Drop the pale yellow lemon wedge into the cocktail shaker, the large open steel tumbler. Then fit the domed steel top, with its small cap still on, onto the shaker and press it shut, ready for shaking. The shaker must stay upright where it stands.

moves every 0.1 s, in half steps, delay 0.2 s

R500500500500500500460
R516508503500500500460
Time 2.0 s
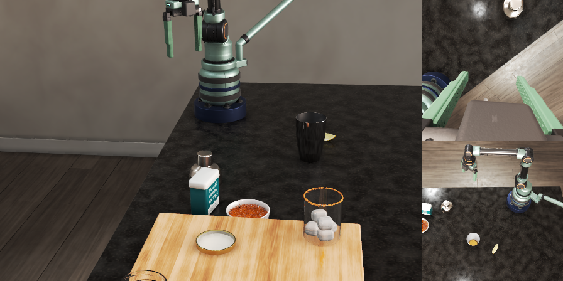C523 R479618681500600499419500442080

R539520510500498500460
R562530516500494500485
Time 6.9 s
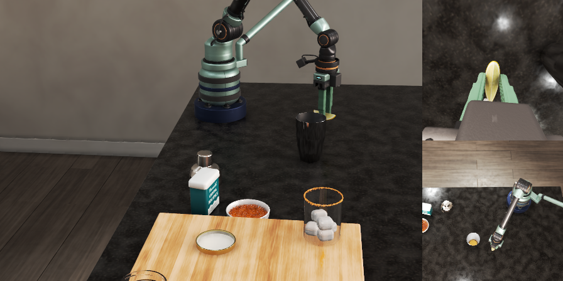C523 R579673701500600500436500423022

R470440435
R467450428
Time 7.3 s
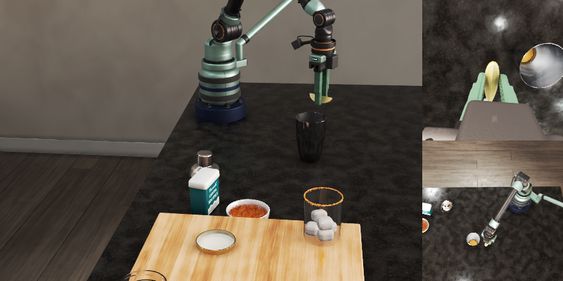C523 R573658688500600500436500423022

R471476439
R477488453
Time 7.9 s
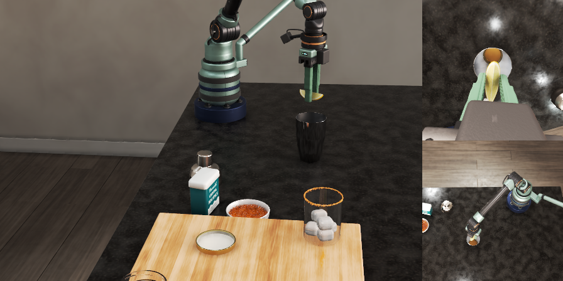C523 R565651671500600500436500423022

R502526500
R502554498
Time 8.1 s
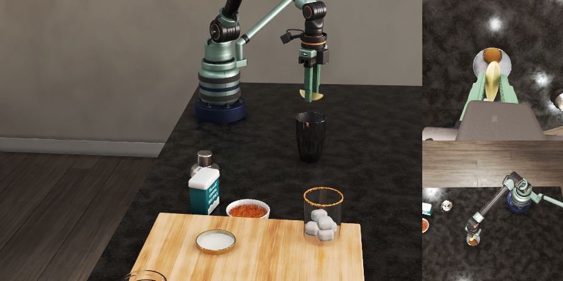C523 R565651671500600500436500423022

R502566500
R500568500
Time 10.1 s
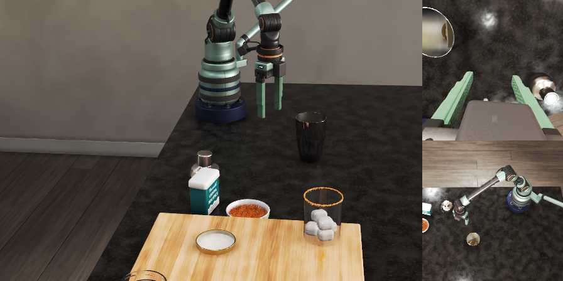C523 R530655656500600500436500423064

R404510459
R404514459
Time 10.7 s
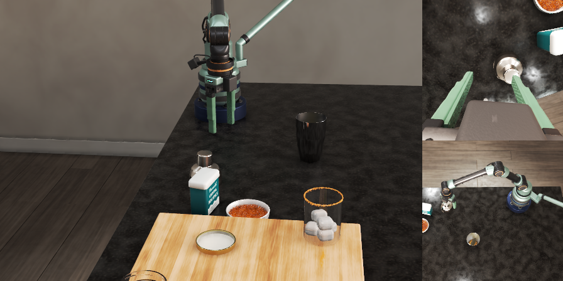C523 R498661643500600500436500423064

R476548487
R491528494
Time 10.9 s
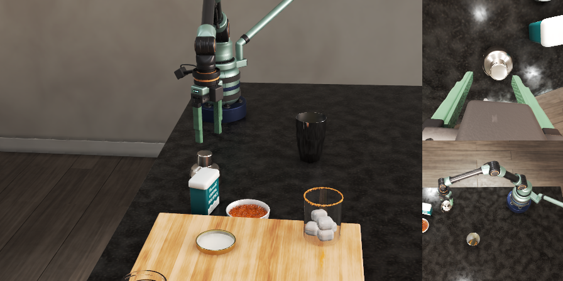C523 R492667640500600501436500423064

R498508500
hold
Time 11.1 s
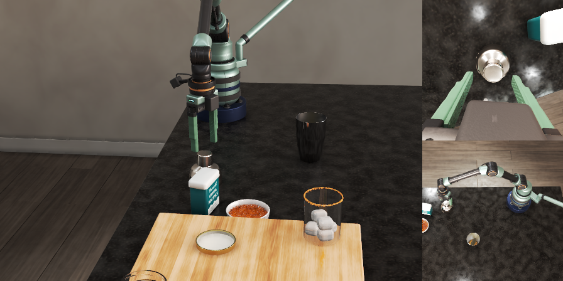C523 R491670639500600500436500423064

hold
R502522498
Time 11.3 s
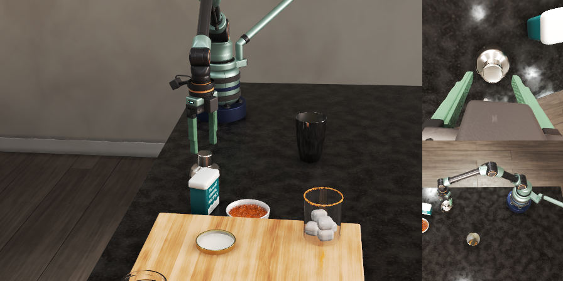C523 R491670639500600500436500423064

R500544498
R500544500
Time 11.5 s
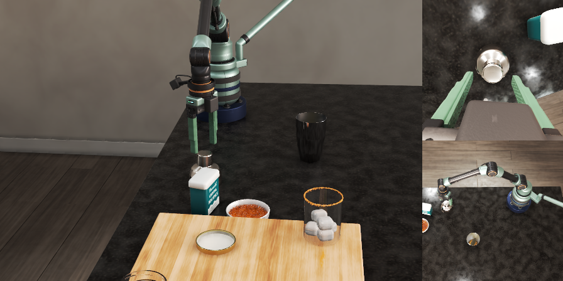C523 R491672639500600500436500423064

R500536500
R500520500
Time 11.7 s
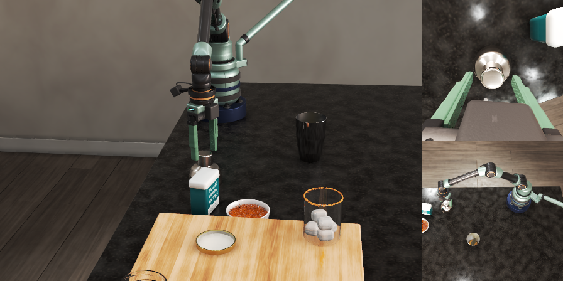C523 R491677639500600500436500423064

hold
hold
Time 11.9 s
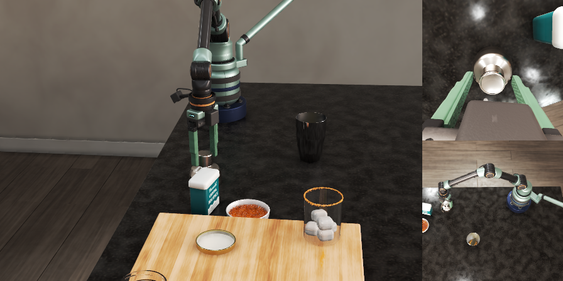C523 R491680639500600500436500423064

R500500500500500500466
hold
hold
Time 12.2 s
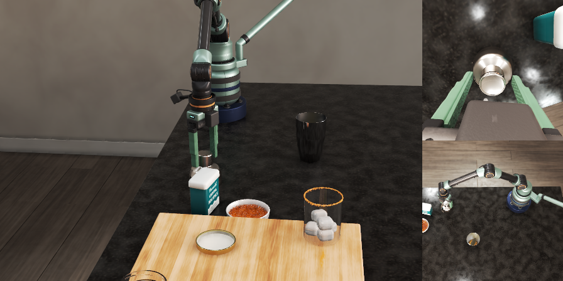C523 R491680639500600500436500423064

hold
hold
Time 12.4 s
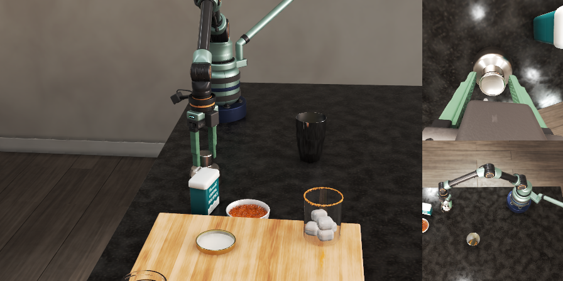C523 R491680639500600500436500423041

hold
R506470501
R513442505
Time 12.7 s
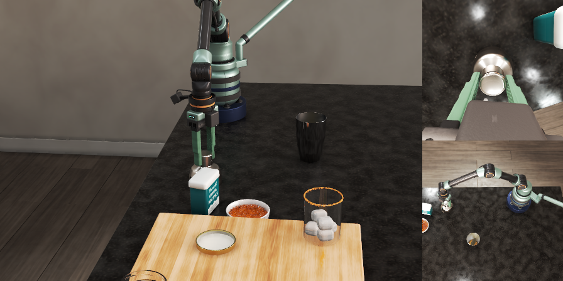C523 R491680639500600500436500423041

R530426514
R551422522
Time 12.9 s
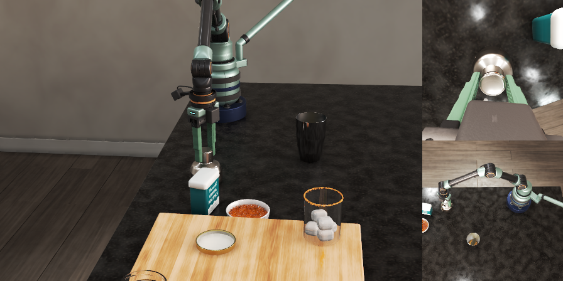C523 R492673640500600500436500423041

R568428527
R577440533
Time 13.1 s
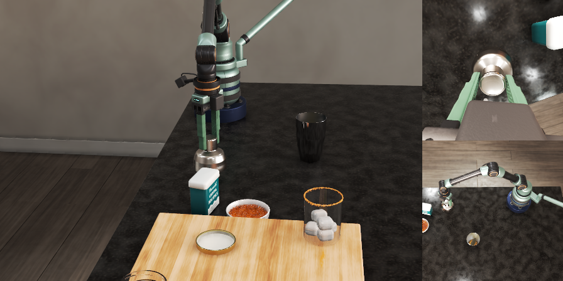C523 R498665642500600499436500423041

R583450536
R587460537
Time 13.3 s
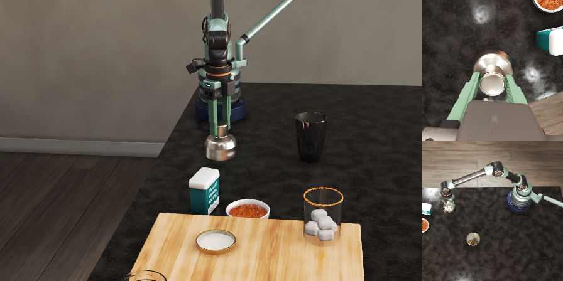C523 R506658646500600500436500423041

R590464540
R590466540
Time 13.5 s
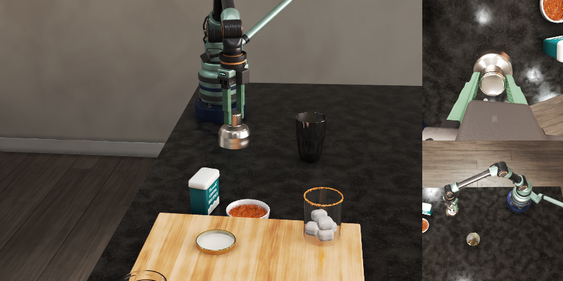C523 R516653650500600500436500423041

R590468538
R590468538
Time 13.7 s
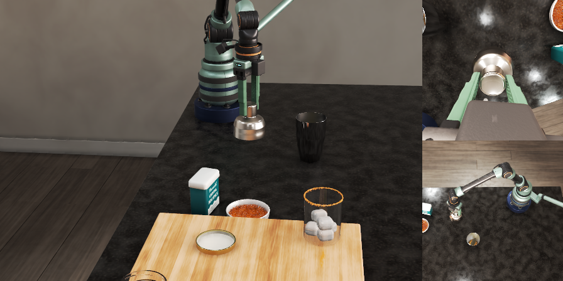C523 R526649655500600500436500423041

R590470540
R590472540
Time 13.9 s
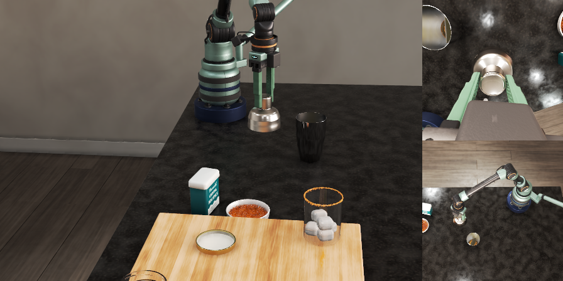C523 R536646659500600500436500423041

R594476539
R590484538
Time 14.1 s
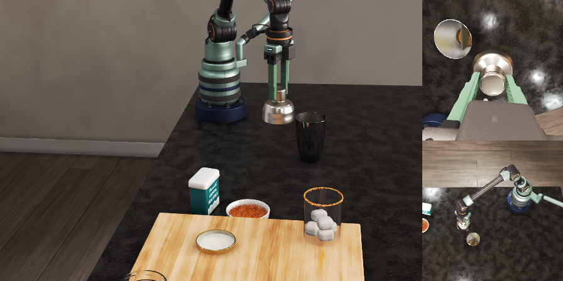C523 R549642665500600500436500423041

R576502531500500500500
R555516523
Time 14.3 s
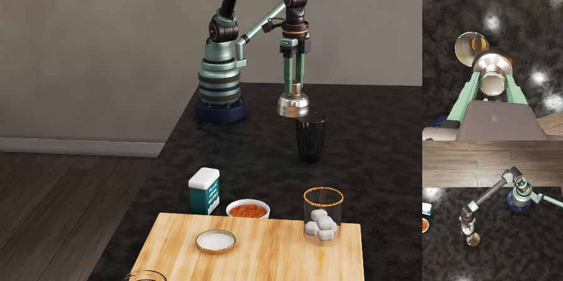C523 R557641668500600500436500423041

R532522514
R515522507
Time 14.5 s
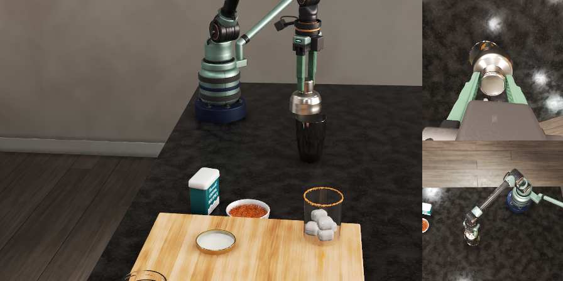C523 R563642671500600500436500423041

R504514501
hold
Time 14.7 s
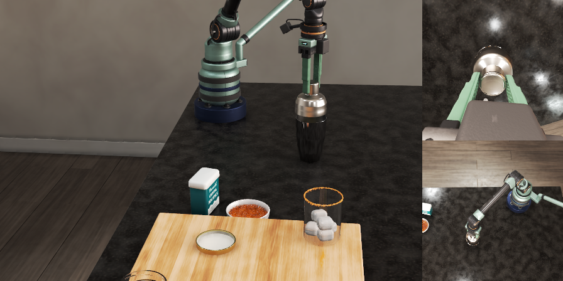C523 R565645672500600500436500423041

hold
hold
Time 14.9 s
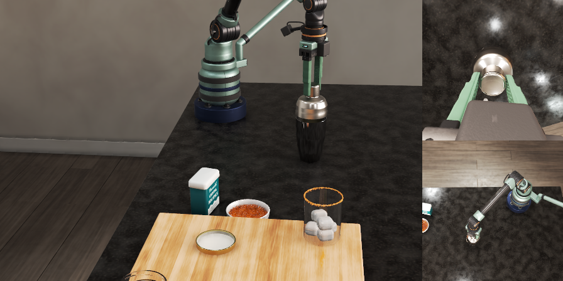C523 R565646672500600500436500423041

R500502500
R500506500
R500510500
R500510500
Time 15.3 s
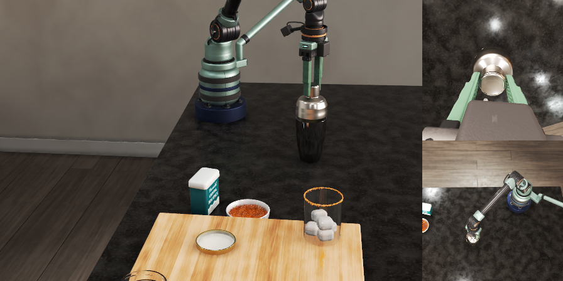C523 R565646672500600500436500423041

R500510500
R500512500
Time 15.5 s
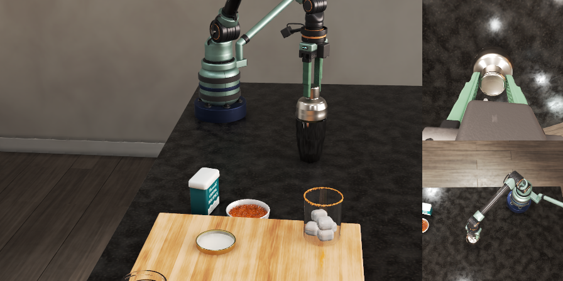C523 R565647672500600500436500423041

R500512500
R500512500
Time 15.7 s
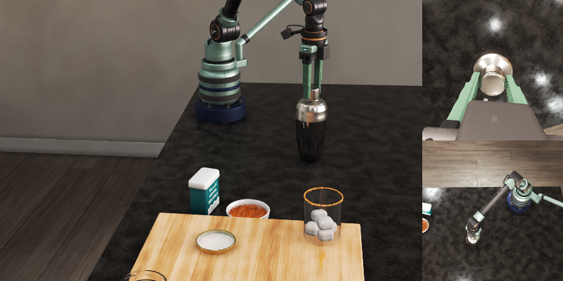C523 R565648672500600500436500423041

R500512500
R498512500
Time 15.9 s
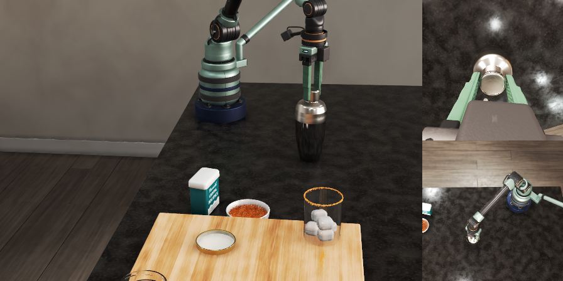C523 R565649672500600500436500423041

R498512500
R500500500500500500500
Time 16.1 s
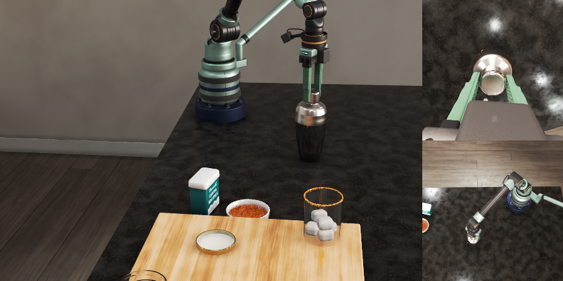C523 R565651671500600500436500423041

hold
hold
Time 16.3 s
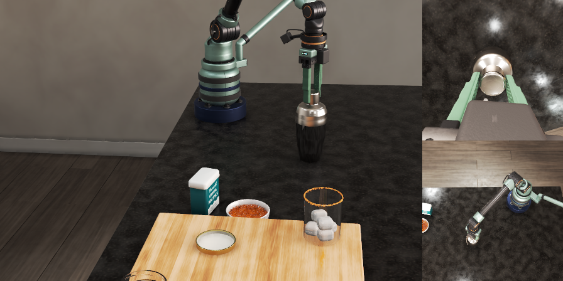C523 R565651671500600499436500423041

hold
hold
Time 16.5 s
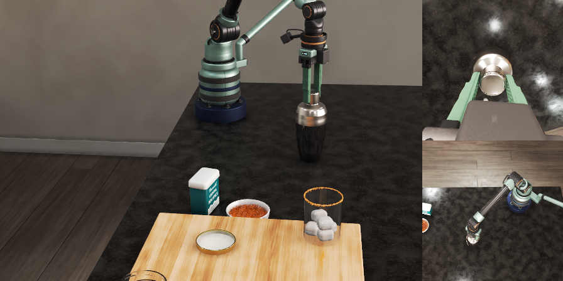C523 R565651671500600499436500423041

hold
R500500500500500500511
